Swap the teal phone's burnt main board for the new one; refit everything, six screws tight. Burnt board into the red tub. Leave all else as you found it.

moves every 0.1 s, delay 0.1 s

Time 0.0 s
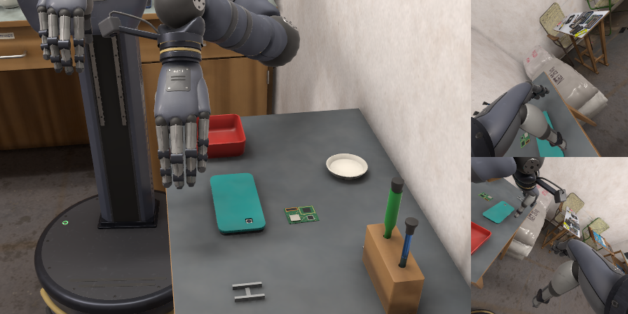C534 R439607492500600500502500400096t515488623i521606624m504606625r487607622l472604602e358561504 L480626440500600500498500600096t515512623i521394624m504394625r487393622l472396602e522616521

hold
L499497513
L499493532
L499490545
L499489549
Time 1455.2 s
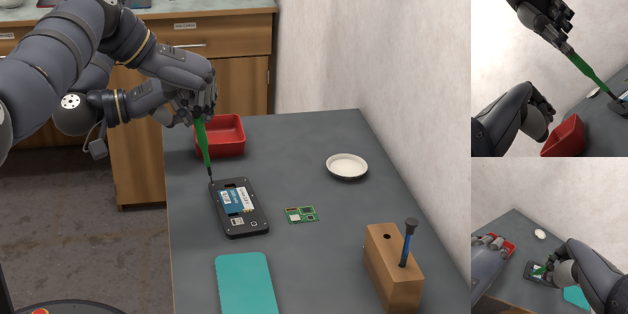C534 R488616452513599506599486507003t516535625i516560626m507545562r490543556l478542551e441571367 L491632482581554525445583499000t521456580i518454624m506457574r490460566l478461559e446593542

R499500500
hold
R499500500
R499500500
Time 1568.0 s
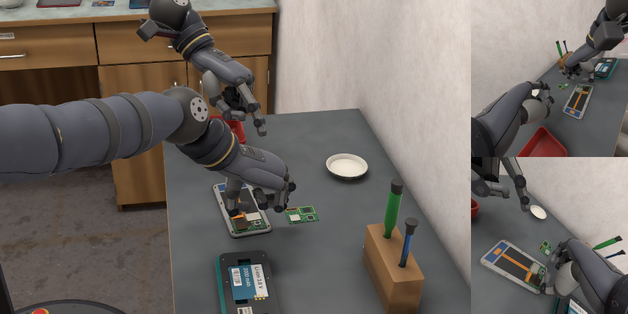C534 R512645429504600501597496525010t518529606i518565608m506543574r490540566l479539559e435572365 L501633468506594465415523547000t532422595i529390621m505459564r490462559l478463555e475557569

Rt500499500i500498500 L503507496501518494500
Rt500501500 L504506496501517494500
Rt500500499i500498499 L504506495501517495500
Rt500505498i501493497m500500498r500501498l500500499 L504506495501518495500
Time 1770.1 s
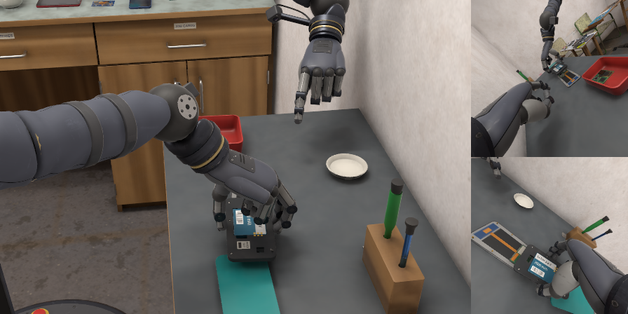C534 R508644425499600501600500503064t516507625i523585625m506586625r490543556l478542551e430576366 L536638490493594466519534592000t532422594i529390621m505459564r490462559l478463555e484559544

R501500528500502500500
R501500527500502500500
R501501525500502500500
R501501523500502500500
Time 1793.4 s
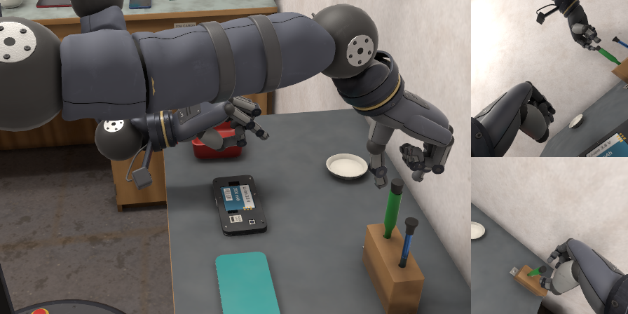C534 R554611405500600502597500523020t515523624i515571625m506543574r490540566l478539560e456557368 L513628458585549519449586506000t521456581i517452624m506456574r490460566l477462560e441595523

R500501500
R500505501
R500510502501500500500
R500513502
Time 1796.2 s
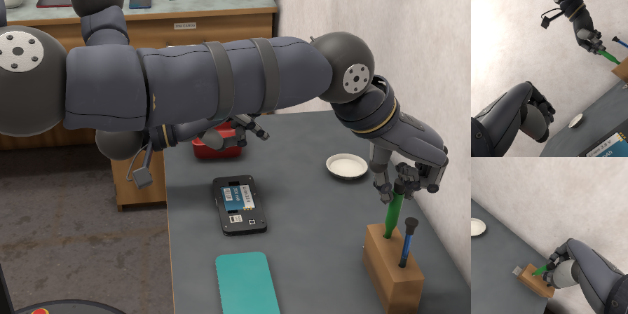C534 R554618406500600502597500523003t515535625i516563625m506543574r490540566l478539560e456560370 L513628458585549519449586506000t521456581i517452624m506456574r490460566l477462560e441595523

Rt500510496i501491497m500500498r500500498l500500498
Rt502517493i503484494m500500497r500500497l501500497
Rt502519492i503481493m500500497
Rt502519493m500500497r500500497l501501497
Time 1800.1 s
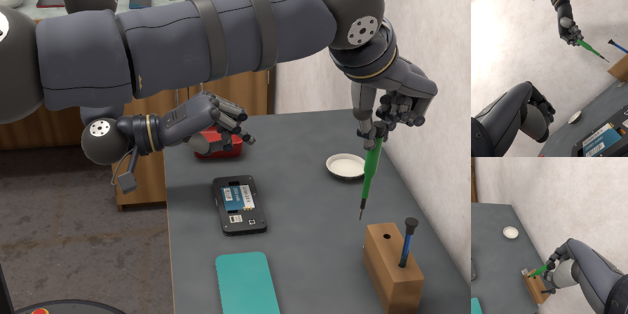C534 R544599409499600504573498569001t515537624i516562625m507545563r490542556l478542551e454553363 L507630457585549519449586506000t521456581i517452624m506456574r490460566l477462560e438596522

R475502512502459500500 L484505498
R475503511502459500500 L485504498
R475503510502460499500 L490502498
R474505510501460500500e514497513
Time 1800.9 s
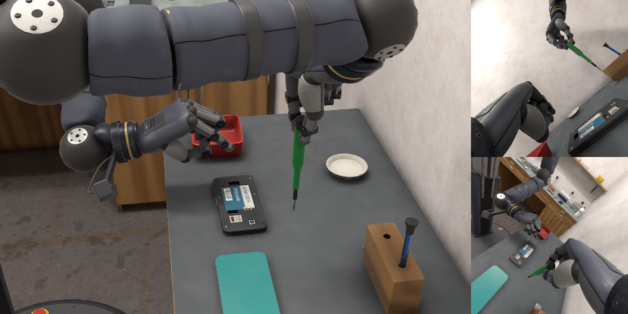C534 R523603418496600506463493593001t515537624i516562625m507545563r490542556l478542551e463553372 L499632456585549519449586506000t521456581i517452624m506456574r490460566l477462560e434597521

R475508509500460499500
R475508509500460499500e510496511
R476507510500460500500e513486508
R476507510500460500500e515478507
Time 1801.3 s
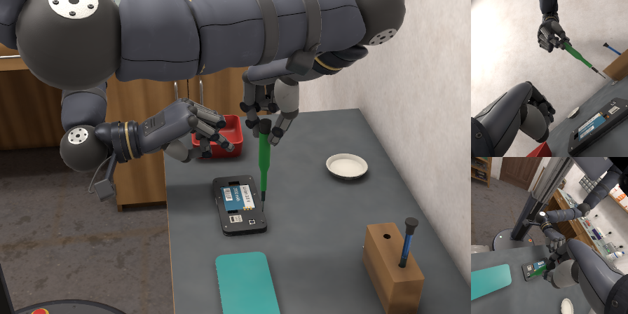C534 R512606423495600503417494556001t515537624i516562625m507545563r490542556l478542551e467553378 L499632456585549519449586506000t521456581i517452624m506456574r490460566l477462560e434597521

R476508510500461500500e515474507
R477509508500463500500e513478508
R483510505500470500500e509489509
R490511503500479500500e507494509
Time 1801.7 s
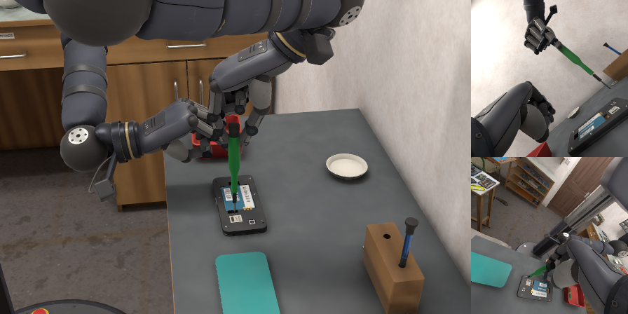C534 R501610427495600499400495496001t515537624i516562625m507545563r490542556l478542551e474542382 L499632456585549519449586506000t521456581i517452624m506456574r490460566l477462560e434597521

R496511501500490500500e505497507
R499509501500497500500e503498505
hold
R500501500
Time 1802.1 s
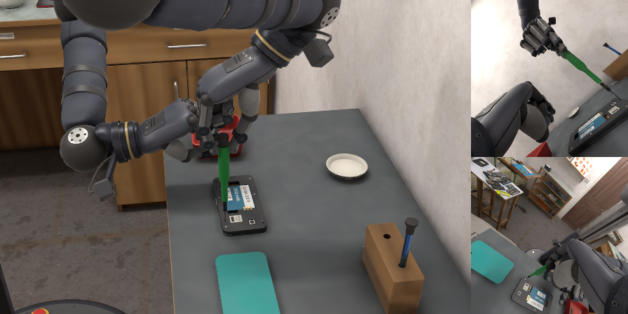C534 R499615428495600498402495482001t515537624i516562625m507545563r490542556l478542551e476541384 L499632456585549519449586506000t521456581i517452624m506456574r490460566l477462560e434597521

hold
hold
R501502500
R502504500501500500500
hold
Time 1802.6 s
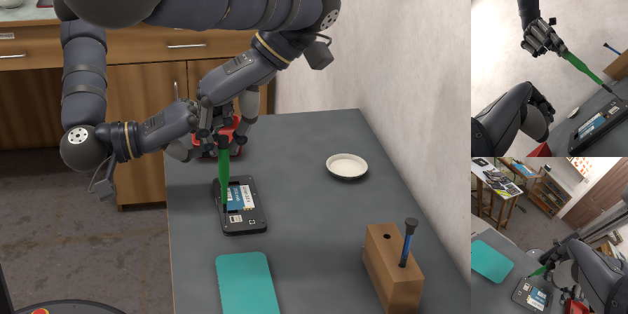C534 R500615428495600499402495482001t515537624i516562625m507545563r490542556l478542551e476542385 L499632456585549519449586506000t521456581i517452624m506456574r490460566l477462560e434597521

R500501501
hold
hold
hold
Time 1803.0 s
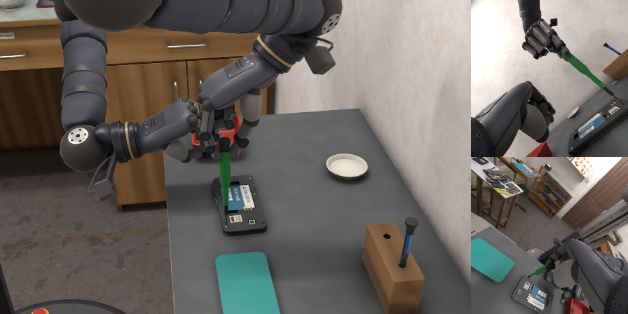C534 R500616428495600499402495482001t515537624i516562625m507545563r490542556l478542551e476542385 L499632456585549519449586506000t521456581i517452624m506456574r490460566l477462560e434597521

R500500500
R500501499
hold
R499500500
hold
Rt503518493i503481493r500501500
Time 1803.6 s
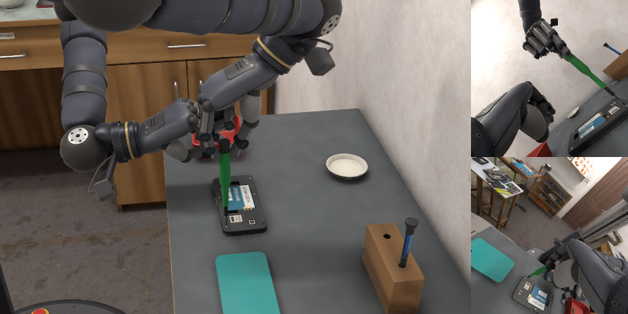C534 R500616428495600499402495482001t515537624i516562625m507545563r490542556l478542551e476542385 L499632456585549519449586506000t521456581i517452624m506456574r490460566l477462560e434597521

hold
hold
R500500500
hold
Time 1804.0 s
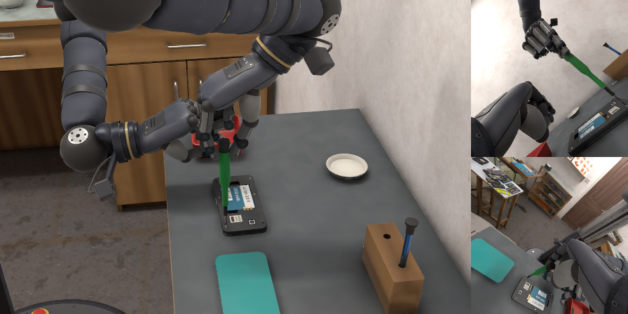C534 R500616428495600499402495482001t516537624i515562625m507545563r490543556l478542551e476542385 L499632456585549519449586506000t521456581i517452624m506456574r490460566l477462560e434597521

hold
R500500500
hold
R500501500
hold
R500501500
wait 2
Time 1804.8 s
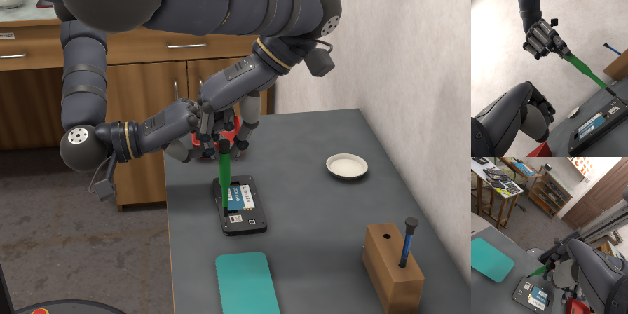C534 R500616428495600499402495482001t516537624i515562625m507545563r490543556l478542551e476542385 L499632456585549519449586506000t521456581i517452624m506456574r490460566l477462560e434597521

hold
hold
R500501500
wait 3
R500500500
R500499501
hold
R500500500
R500501500
hold
R500501500
hold
Rt501517494
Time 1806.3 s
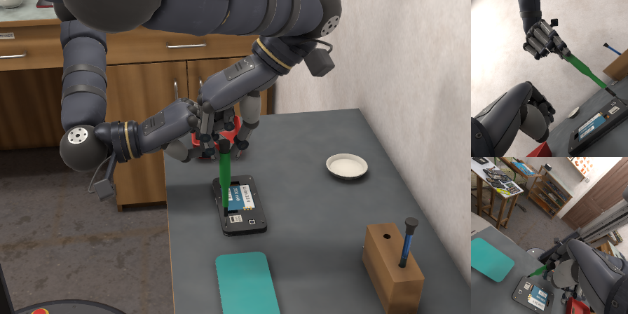C534 R500616428495600499402495482001t516537624i515562625m507545563r490543556l478542551e476542385 L499632456585549519449586506000t521456581i517452624m506456574r490460566l477462560e434597521

hold
hold
R500500500
hold
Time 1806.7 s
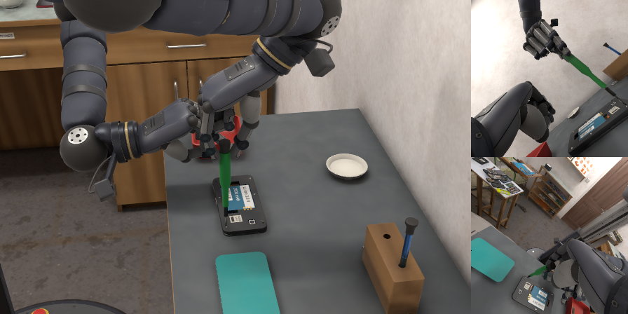C534 R500616428495600499402495482001t515537624i515562625m507545563r490543556l478542551e476542385 L499632456585549519449586506000t521456581i517452624m506456574r490460566l477462560e434597521

R500499500
R500500501
hold
hold
R500501500
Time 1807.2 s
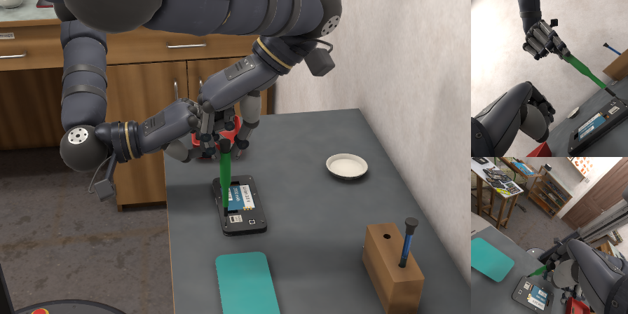C534 R500616428495600499402495482001t515537624i515562625m507545563r490543556l478542551e476543385 L499632456585549519449586506000t521456581i517452624m506456574r490460566l477462560e434597521

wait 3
R500500500
hold
R500500501
hold
R500501501
R500501500
hold
hold
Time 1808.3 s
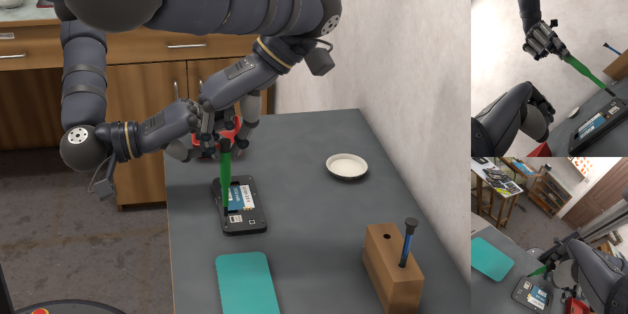C534 R500616428495600499402495482001t515537624i515562625m507545563r490543556l478542551e476543385 L499632456585549519449586506000t521456581i517452624m506456574r490460566l477462560e434597521

R500502500
R500503500
R500504500
R500504500500501500500
R500504499500506501500t503518493
R500504498500513501500
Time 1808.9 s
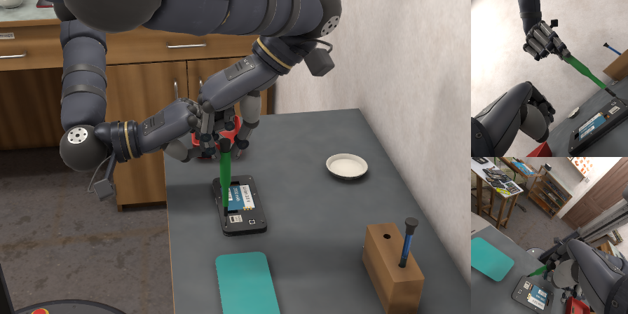C534 R500617428495600499402495482001t515537624i515562625m507545563r490543556l478542551e476543385 L499632456585549519449586506000t521456581i517452624m506456574r490460566l477462560e434597521

R500504498500521500500
R500503499500527500500e491503484
R500503499500530500500
R500504498500531500500
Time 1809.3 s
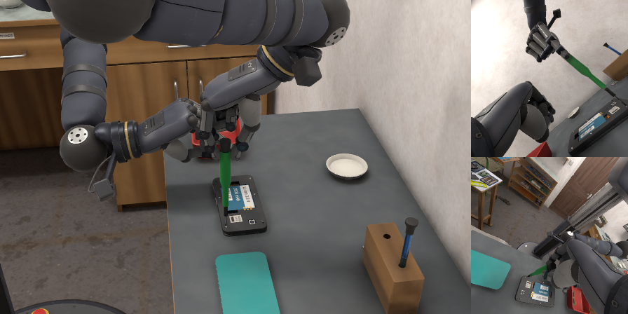C534 R500617428495600501401495516001t515537624i515562625m507545563r490543556l478542551e472544379 L499632456585549519449586506000t521456581i517452624m506456574r490460566l477462560e434597521

R500504498500531500500
R500503498500530500500e485502479
R500503499501524500500
R500504499501518500500
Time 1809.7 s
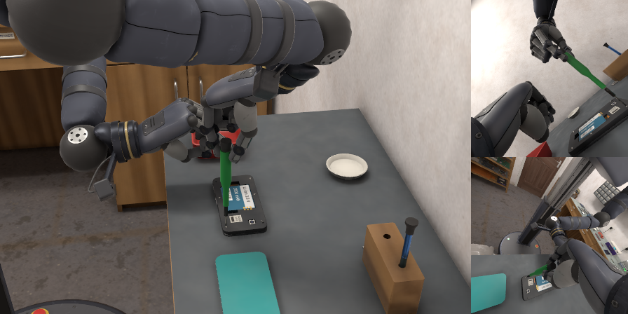C534 R500617428496600503415495552001t515537624i515562625m507545563r490543556l478542551e467545373 L499632456585549519449586506000t521456581i517452624m506456574r490460566l477462560e434597521

R499504499500510500500
hold
hold
hold
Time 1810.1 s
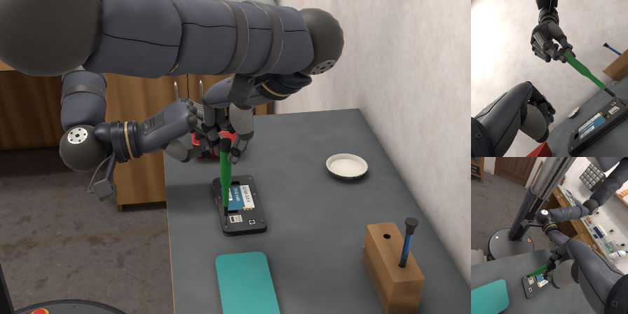C534 R500617428496600504424495565001t515537624i515562625m507545563r490543556l478542551e464545369 L499632456585549519449586506000t521456581i517452624m506456574r490460566l477462560e434597521

R500503499500507500500
R500503498500514500500
R499504497500521501500
R498504498500527501500e481499480
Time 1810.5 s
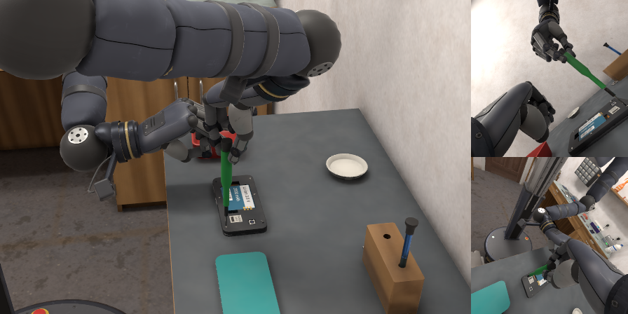C534 R500617428497600504431495572001t515537624i515562625m507545563r490543556l478542551e462545367 L499632456585549519449586506000t521456581i517452624m506456574r490460566l477462560e434597521

R499503498500530500500e479497478
R499503498500530500500
R499504499500530500500
R499503500500530500500
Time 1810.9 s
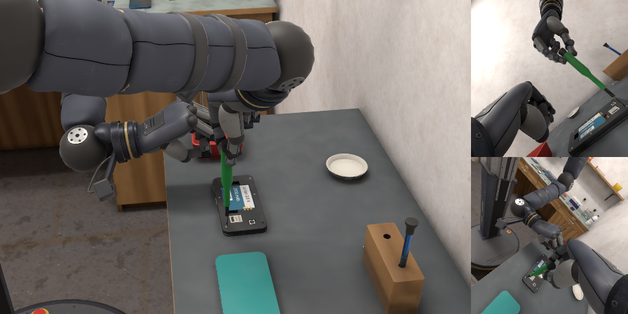C534 R500617427499600505471495596001t515537624i515562625m507545563r490543556l478542551e452544356 L499632456585549519449586506000t521456581i517452624m506456574r490460566l477462560e434597521

R499503499500525500500
R499503499501518500500
R499503500501510500500
hold
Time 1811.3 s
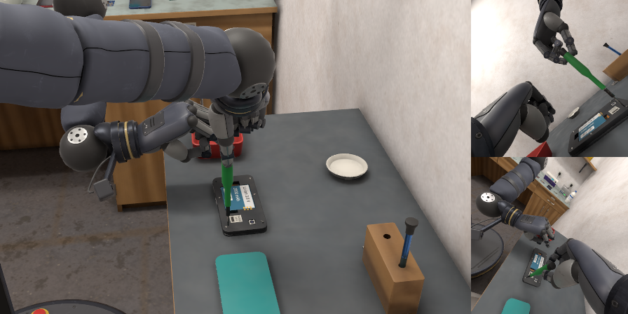C534 R500617427500600506501494600001t515537624i515562625m507545563r490543556l478542551e446544353 L499632456585549519449586506000t521456581i517452624m506456574r490460566l477462560e434597521

hold
hold
R499501499
R499500499e502496500
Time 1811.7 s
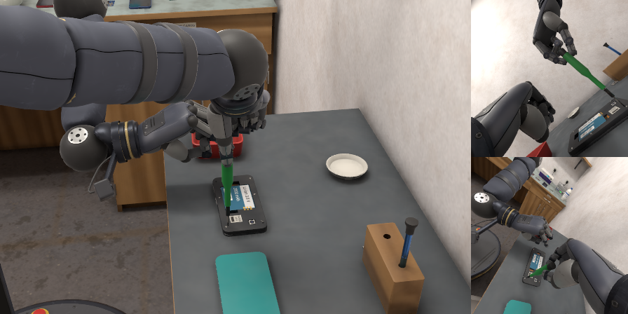C534 R500617427501600506504494600001t515537624i515562625m507545563r490543556l478542551e446543352 L499632456585549519449586506000t521456581i517452624m506456574r490460566l477462560e434597521

R500498500
R501496500
hold
hold
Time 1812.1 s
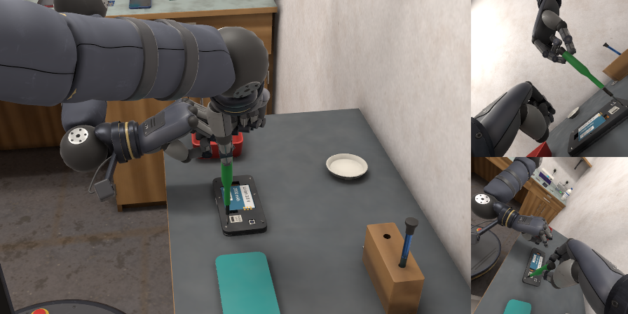C534 R500616427500600506504494600001t515537624i515562625m507545563r490543556l478542551e446542352 L499632456585549519449586506000t521456581i517452624m506456574r490460566l477462560e434597521

hold
R498499500499490500500
R498499500498478500500
R500499501498466500500
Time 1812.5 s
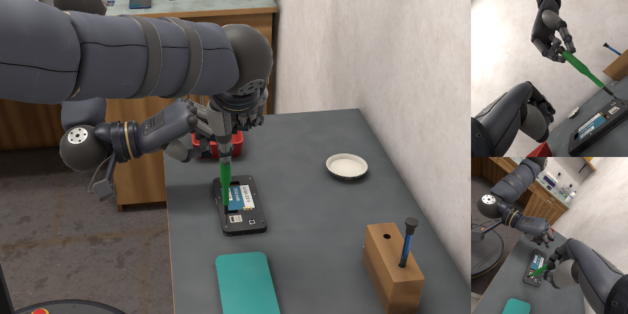C534 R499615427500600505488495599001t515537624i515562625m507545563r490543556l478542551e448543354 L499632456585549519449586506000t521456581i517452624m506456574r490460566l477462560e434597521

R501500501499457500500
R501499501500453500500e534502531
R501499501500452500500
R501499502500452500500
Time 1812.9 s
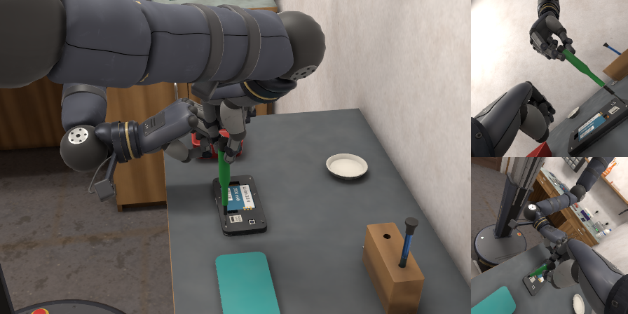C534 R500615427498600504436496577001t515537624i515562625m507545563r490543556l478542551e458544362 L499632456585549519449586506000t521456581i517452624m506456574r490460566l477462560e434597521

R500500502500451500500e530498536
R500500501499451500500
R500500501499453500500
R500500501499462500500e516495525
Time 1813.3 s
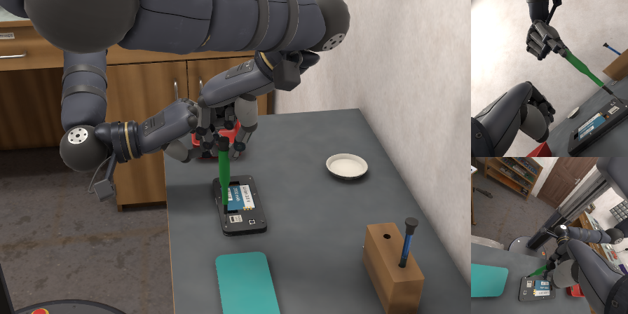C534 R500615427496600502401496516001t515537624i515562625m507545563r490543556l478542551e471544376 L499632456585549519449586506000t521456581i517452624m506456574r490460566l477462560e434597521

R500500501499473500500
R500500500499485500500
hold
R500501499
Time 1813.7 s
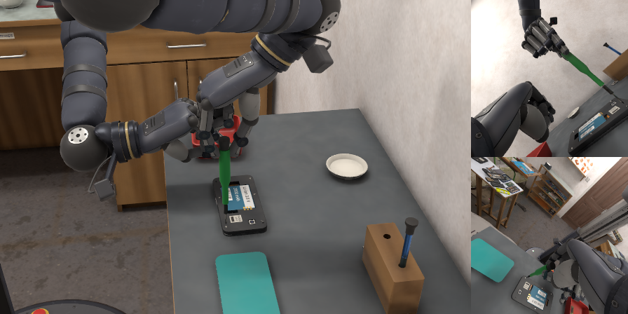C534 R500615428496600500402496482001t515537624i515562625m507545563r490543556l478542551e475542384 L499632456585549519449586506000t521456581i517452624m506456574r490460566l477462560e434597521

R500502500
hold
hold
hold
hold
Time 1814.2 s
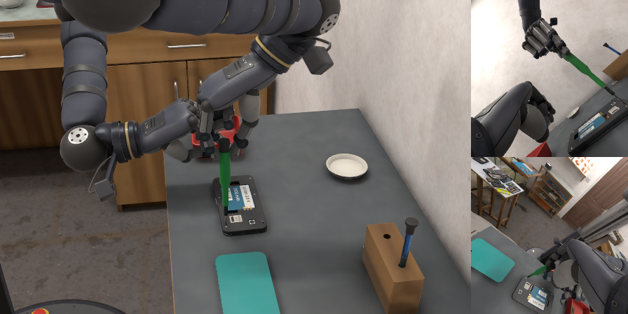C534 R500616428496600499402496482001t515537624i515562625m507545563r490543556l478542551e475542384 L499632456585549519449586506000t521456581i517452624m506456574r490460566l477462560e434597521

R499501501
R499502501
hold
R500501500
R500501500
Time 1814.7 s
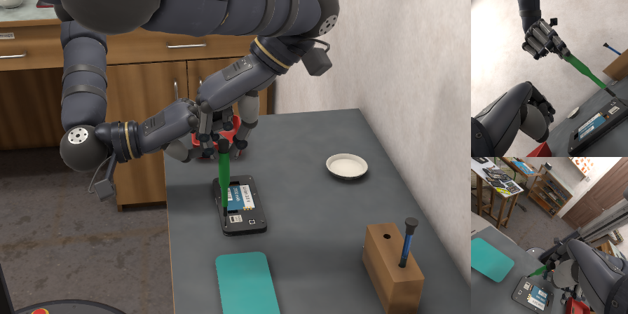C534 R499617428496600499402496482001t515537624i515562625m507545563r490543556l478542551e475543384 L499632456585549519449586506000t521456581i517452624m506456574r490460566l477462560e434597521

hold
hold
R500500500
R500499500
hold
hold
R500499500
hold
R500499500
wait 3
R500500500
R500501500
R500502500t502517494i503481492
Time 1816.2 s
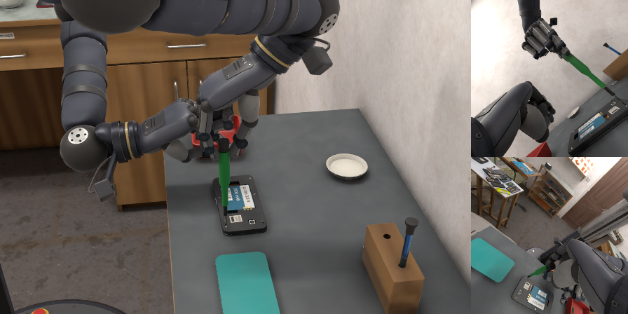C534 R500616428496600499402496482001t515537624i515562625m507545563r490543556l478542551e475542384 L499632456585549519449586506000t521456581i517452624m506456574r490460566l477462560e434597521

hold
hold
R500501500
hold
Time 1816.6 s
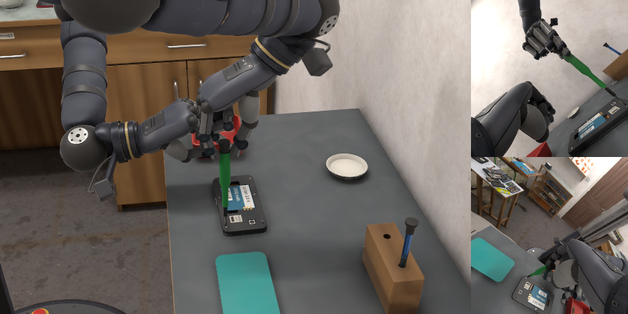C534 R500617428496600499402496482001t515537624i516561624m507545563r490543556l478542551e475543384 L499632456585549519449586506000t521456581i517452624m506456574r490460566l477462560e434597521

hold
R500500500
R500499500
hold
R500499500
hold
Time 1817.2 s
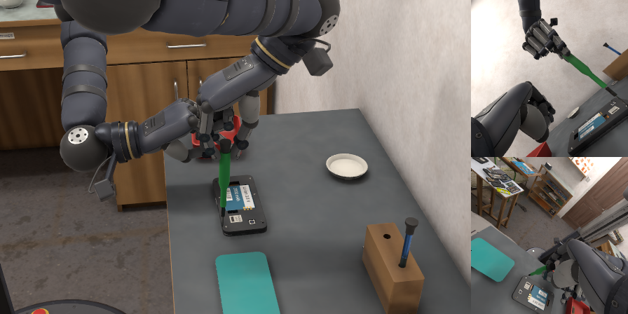C534 R500616428496600499402496482001t515536624i516561624m507545563r490543556l478542551e475543384 L499632456585549519449586506000t521456581i517452624m506456574r490460566l477462560e434597521

hold
R500499500
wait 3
R503500501
R505500502
R504501502
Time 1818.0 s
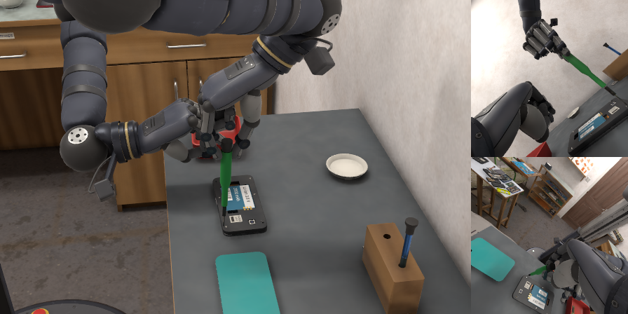C534 R500616428496600499402496482001t515536624i516561624m507545563r490543556l478542551e476542384 L499632456585549519449586506000t521456581i517452624m506456574r490460566l477462560e434597521

hold
R500502500t503519493i503482493
hold
hold
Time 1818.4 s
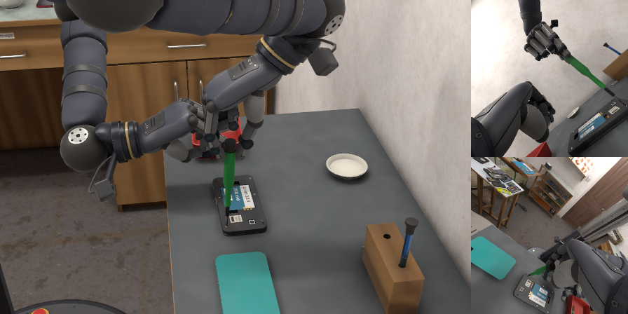C534 R501617428496600499402496482001t515536624i516561624m507545563r490543556l478542551e476543386 L499632456585549519449586506000t521456581i517452624m506456574r490460566l477462560e434597521

hold
R500500500
R500499500
hold
R500499500
hold
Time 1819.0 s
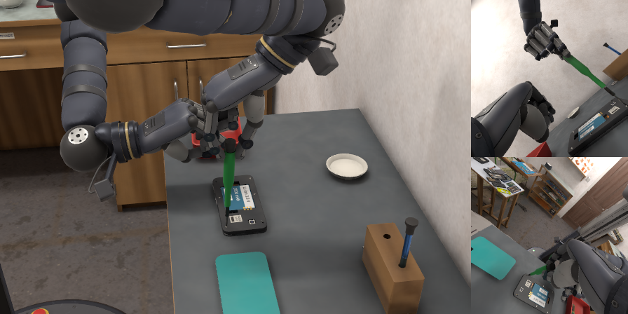C534 R501616428496600499402496482001t516536624i516561624m507545563r490543556l478542551e476543385 L499632456585549519449586506000t521456581i517452624m506456574r490460566l477462560e434597521

hold
hold
R500499500
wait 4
R499500501
R499501501
R500502501
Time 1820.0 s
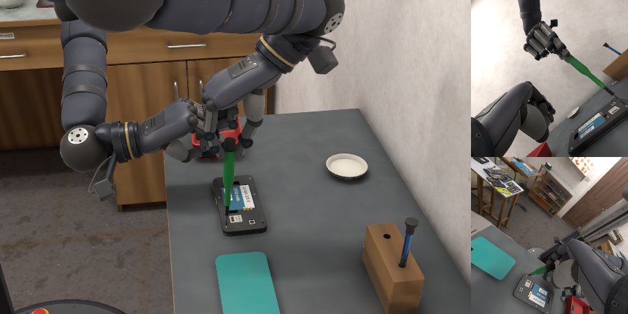C534 R501616428496600499402496482001t516536624i516561624m507545563r490543556l478542551e476543385 L499632456585549519449586506000t521456581i517452624m506456574r490460566l477462560e434597521

hold
R500501500
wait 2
R500499500
hold
R500499500
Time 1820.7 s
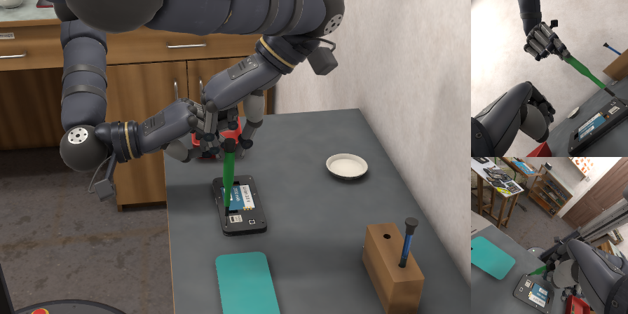C534 R501616428496600499402496482001t516536624i516561624m507545563r490543556l478542551e476543386 L499632456585549519449586506000t521456581i517452624m506456574r490460566l477462560e434597521

hold
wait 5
R500501500
hold
hold
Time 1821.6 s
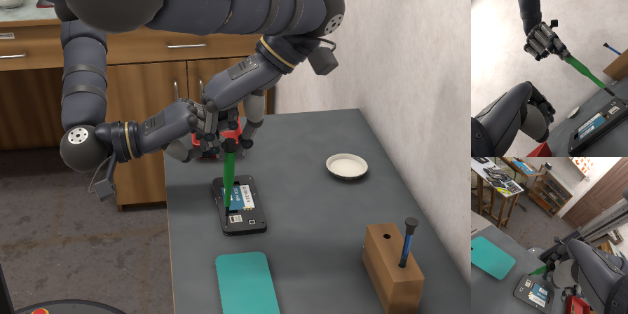C534 R501616428496600499402496482001t516536624i516561624m507545563r490543556l478542551e476543386 L499632456585549519449586506000t521456581i517452624m506456574r490460566l477462560e434597521

hold
R499499500
R499497500
R500497500
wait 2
